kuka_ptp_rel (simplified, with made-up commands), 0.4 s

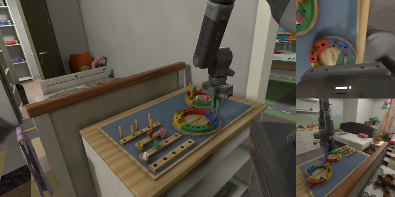R joints -35 59 98 0 23 -112, 458 199 70, 0 0 -100, -53 -85 0, 9. Torso joints 421. Base. Camera -276 232 439, 87 32 -39, 31 -95 -9

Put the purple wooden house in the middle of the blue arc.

PTP_REL {A1 -0.01, A2 1.11, A3 -0.30, A4 -0.02, A5 -0.78, A6 -0.38}
GRIP(0.3)
